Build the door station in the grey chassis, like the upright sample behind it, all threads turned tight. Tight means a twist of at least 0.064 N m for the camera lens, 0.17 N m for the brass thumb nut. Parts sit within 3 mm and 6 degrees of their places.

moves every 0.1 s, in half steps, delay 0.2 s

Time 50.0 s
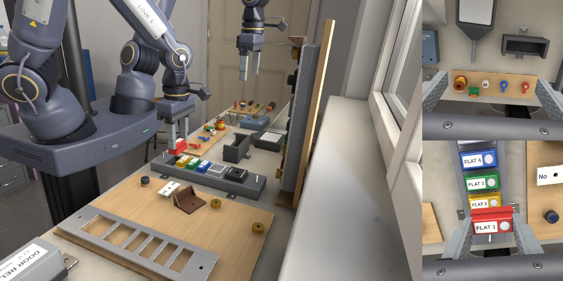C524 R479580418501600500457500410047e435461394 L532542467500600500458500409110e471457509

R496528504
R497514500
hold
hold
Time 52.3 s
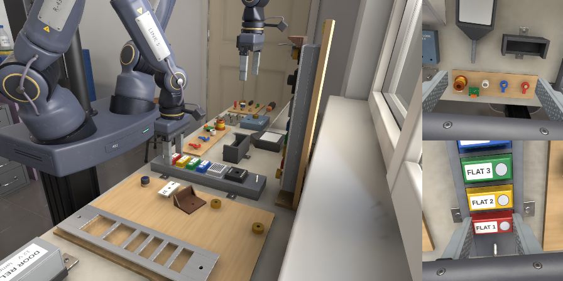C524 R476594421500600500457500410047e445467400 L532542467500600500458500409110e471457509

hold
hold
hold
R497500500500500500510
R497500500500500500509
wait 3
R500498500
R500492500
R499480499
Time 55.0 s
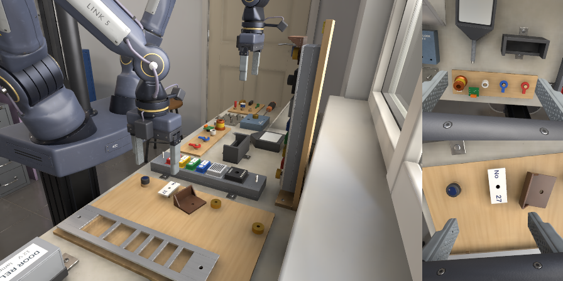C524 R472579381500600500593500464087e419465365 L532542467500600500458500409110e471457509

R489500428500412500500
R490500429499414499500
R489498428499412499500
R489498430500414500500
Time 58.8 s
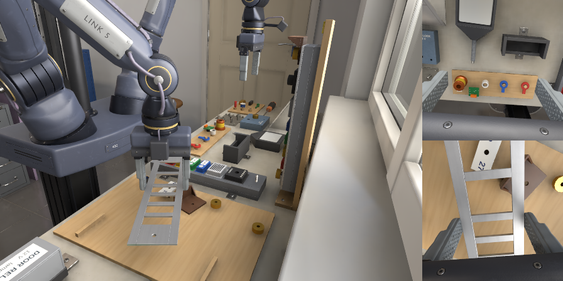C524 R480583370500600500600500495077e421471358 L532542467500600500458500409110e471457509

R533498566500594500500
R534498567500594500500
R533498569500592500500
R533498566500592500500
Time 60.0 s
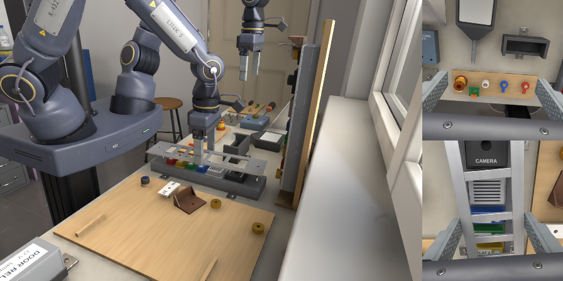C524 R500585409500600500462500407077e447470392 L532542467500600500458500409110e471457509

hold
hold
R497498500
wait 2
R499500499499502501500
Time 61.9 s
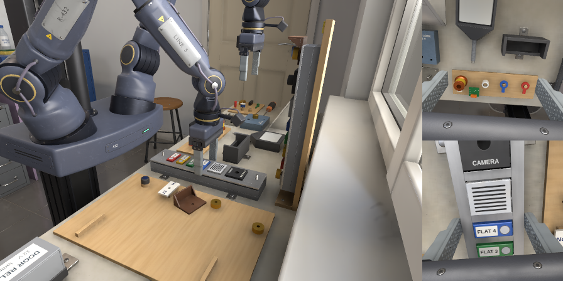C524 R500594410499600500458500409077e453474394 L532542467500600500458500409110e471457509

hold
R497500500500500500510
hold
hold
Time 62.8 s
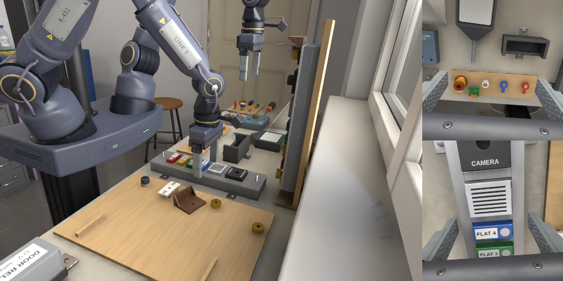C524 R500595410499600500458500409087e453475394 L532542467500600500458500409110e471457509

R483424486
R461438462
R436466437
R421488421500500500500
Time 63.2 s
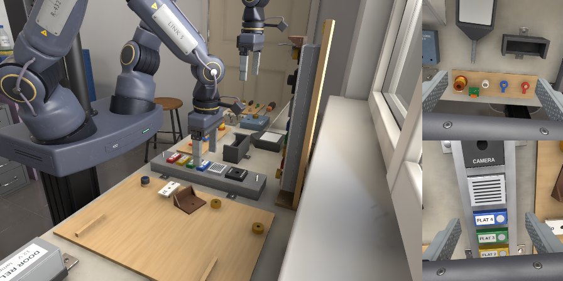C524 R499584409500600500458500409073e446469393 L532542467500600500458500409110e471457509

R421498421
R433518434500498500500
R451536452
R474538475
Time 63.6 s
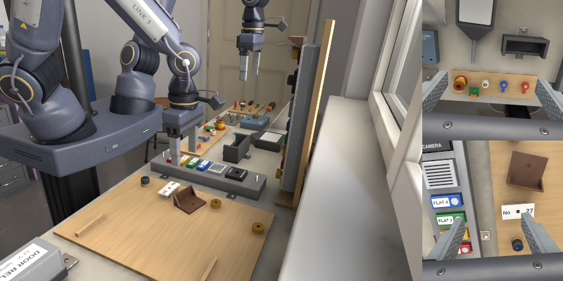C524 R485580394500600500458500409070e433463384 L532542467500600500458500409110e471457509

R487530490
R497516500
hold
hold
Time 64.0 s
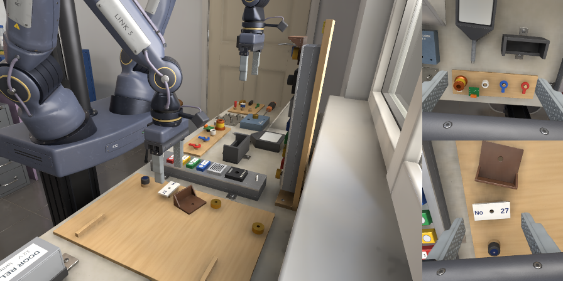C524 R478587387500600500459500409070e433464381 L532542467500600500458500409110e471457509

hold
R497510503
R496524504
R496536504500502500500
R497540503
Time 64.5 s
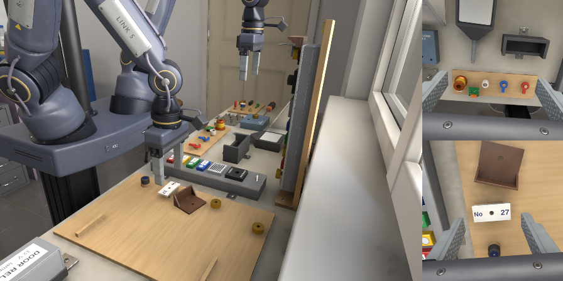C524 R478588388500600500459500409070e435465381 L532542467500600500458500409110e471457509

R497534503
R499522501499500499480
R500510500
R497504500
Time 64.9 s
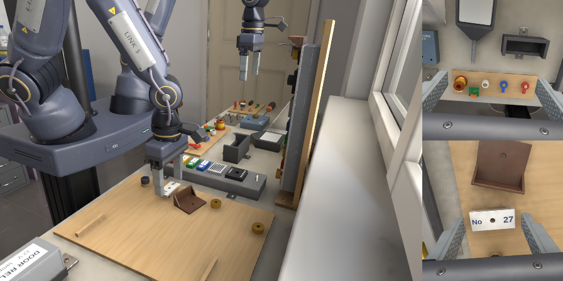C524 R478596388499600500458500409070e441468382 L532542467500600500458500409110e471457509

hold
R497500500
hold
hold
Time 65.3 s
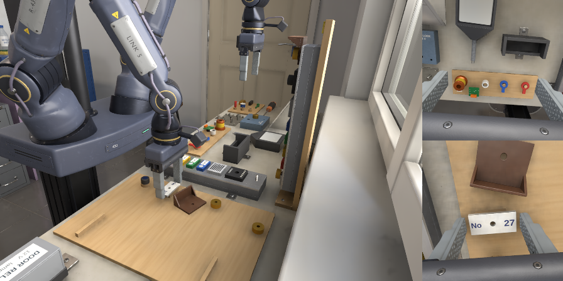C524 R478597388500600500458500409059e442469382 L532542467500600500458500409110e471457509

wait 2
R500484500500500500490
R497464503
R495436515
R489422535
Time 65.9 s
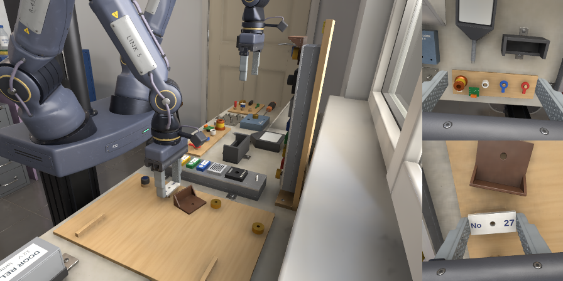C524 R478597388500600500458500409057e441469382 L532542467500600500458500409110e471457509

R482444570
R473474601
R468494617
R468500617
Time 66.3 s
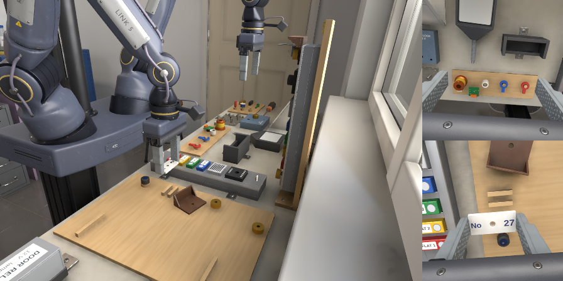C524 R476584395500600500458500409057e431461386 L532541467500600500458500409110e471457509

R471510603
R476518584
R486522549
R494522520
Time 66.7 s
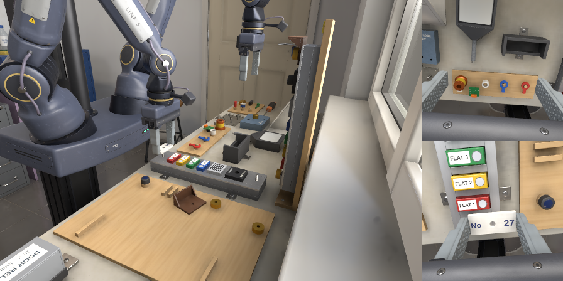C524 R470584419500600499458499409057e433459399 L532542467500600500458500409110e471457509

R497514500e514508497
hold
hold
hold
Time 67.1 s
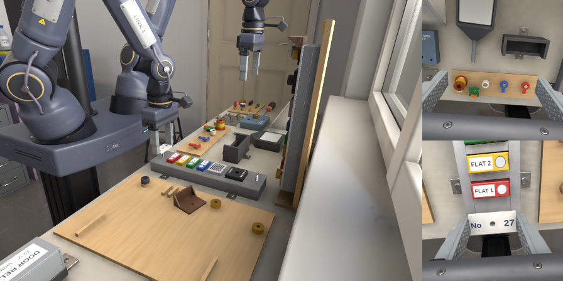C524 R468588425500600499458500409057e437461404 L532542467500600500458500409110e471457509

hold
R500502500
R500506500
R499510499
R499510499
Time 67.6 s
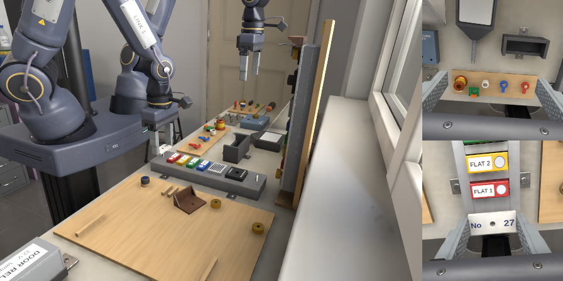C524 R468588425500600500458500409057e437461404 L532542467500600500458500409110e471457509

R497510500
R497510500
R497512500
R500510500
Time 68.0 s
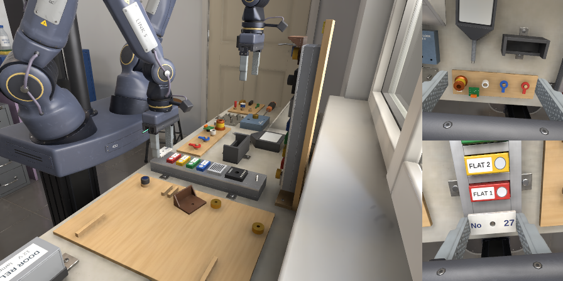C524 R468591425500600500458500409057e439462405 L532542467500600500458500409110e471457509

R500510500
R497508500
R497504500
hold
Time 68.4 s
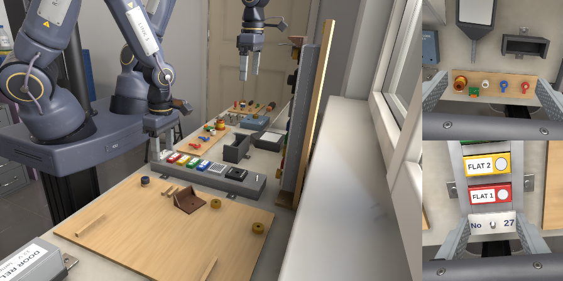C524 R468593425500600500458500409057e441463406 L532542467500600500458500409110e471457509

hold
R497502500500500500510
hold
hold
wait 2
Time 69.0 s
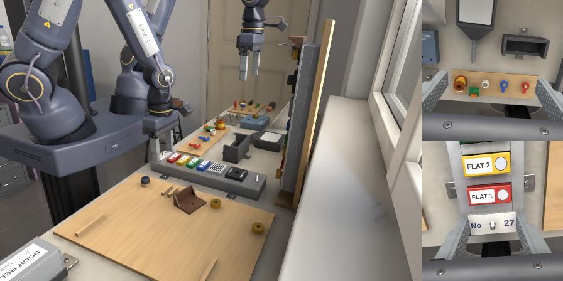C524 R468594425500600499458500409061e441463406 L532542467500600500458500409110e471457509

hold
R499492501
R499476501
R501454496499492499503
R506430486499478496500
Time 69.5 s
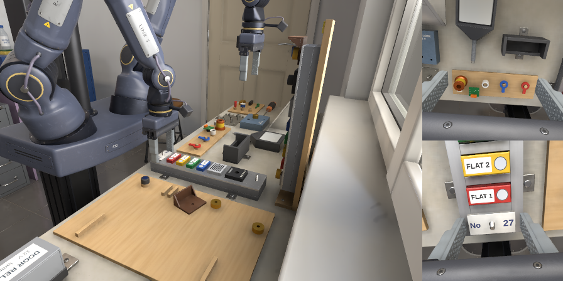C524 R468593425500600500458500409067e441463406 L532542467500600500458500409110e471457509

R513434471499456496500
R521460458499434496500
R526484450499420493500
R528494448500416492500
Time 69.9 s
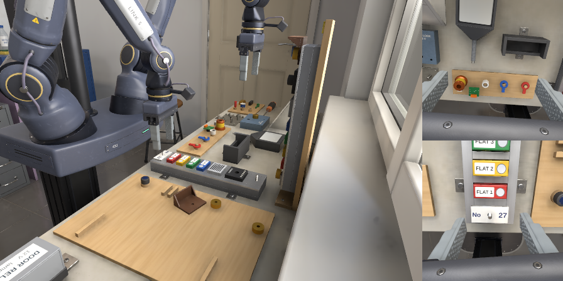C524 R470581422502600499473500404069e431458398 L532541467500600500458500409110e471457509

R526498450502414493500
R526500450503412492500
R525500448503414492500
R525500448504414493500
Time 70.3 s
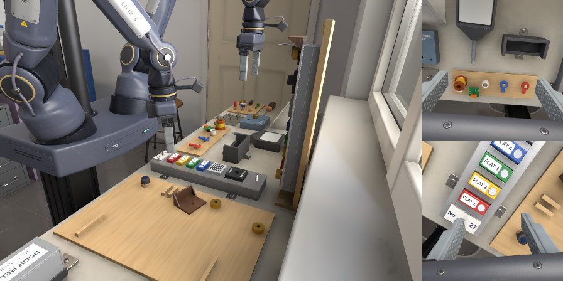C524 R476579412507600502531500405070e429460385 L532542467500600500458500409110e471457509

R525500451506414494500
R525500451506414494500
R522498451506414494500
R522498451507416496500
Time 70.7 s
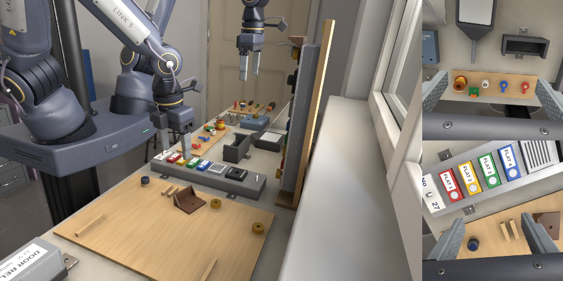C524 R481580401507599511581501441070e427466370 L532542467500600500458500409110e471457509

R522500451507414499500
R522500451507414499500
R521500449507414502500
R519500448507412502500
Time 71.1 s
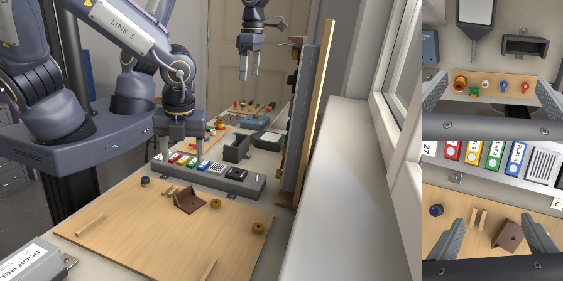C524 R487580391500598519600500499070e428475357 L532542467500600500458500409110e471457509

R516510454506418503500
R511528459506426503500
R505536473503446503500
R499534490501472501500
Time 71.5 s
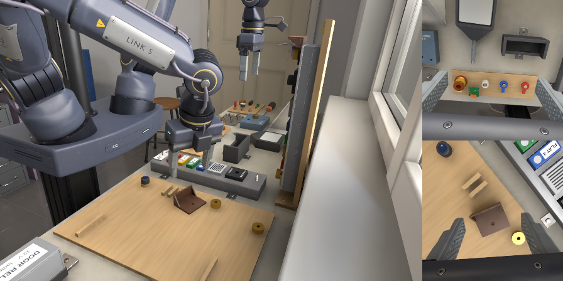C524 R491580380486597520582500557070e433486350 L532542467500600500458500409110e471457509

R496522501
hold
hold
hold
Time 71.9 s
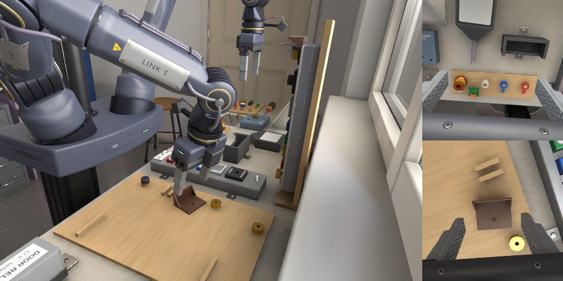C524 R492587377480596517566500575070e437493348 L532542467500600500458500409110e471457509

R496512504
R493528507
R490540510
R490542510
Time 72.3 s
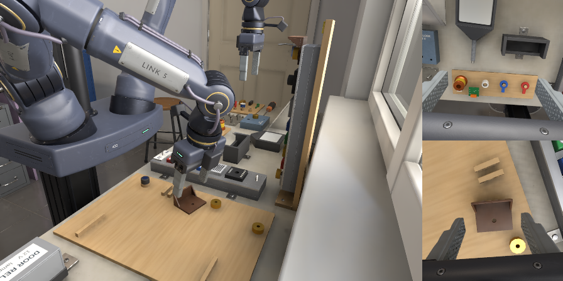C524 R491589377480596517566500575070e437493348 L532542467500600500458500409110e471457509

R491536508e507522490
R494524506499500499481
R497512503
R497504503
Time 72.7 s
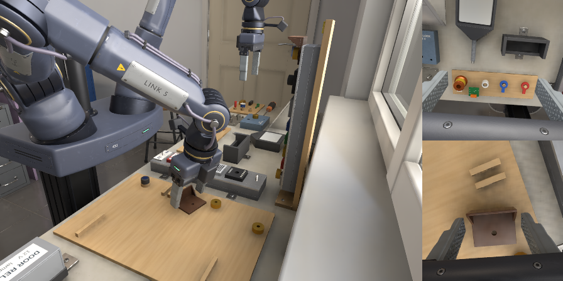C524 R490597379480596517566500575070e439497347 L532541467500600500458500409110e471457509

hold
hold
hold
hold
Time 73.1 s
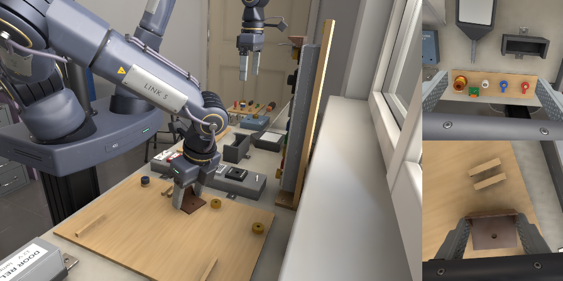C524 R489599379480597517566500575057e440498347 L532542467500600500458500409110e471457509

hold
R497484500500500500490
R499464501
R504434504500508500500
R513416507500522500500
R528428512500550500500
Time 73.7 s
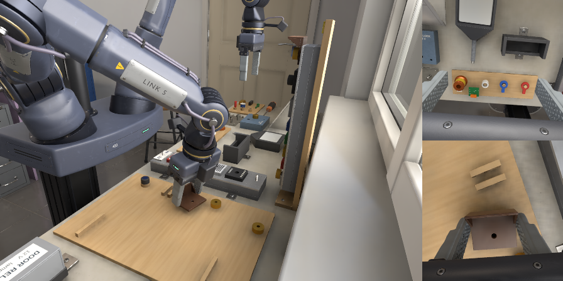C524 R489595379480597517566500575057e439496347 L532542467500600500458500409110e471457509

R541460516500572500500
R551482518500586500500
R551494518501586499500
R553498518501588499500
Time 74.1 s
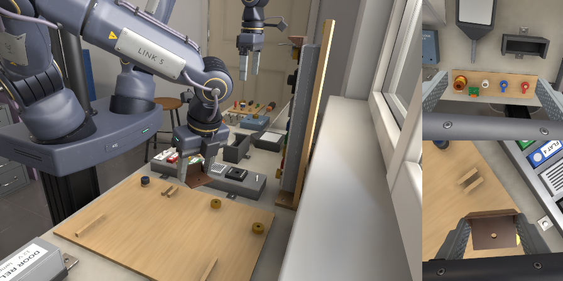C524 R495582382487597522587500550057e436488350 L532542467500600500458500409110e471457509

R552498517500588500500
R551498515500588500500
R549498514500586500500
R549498514500586500500
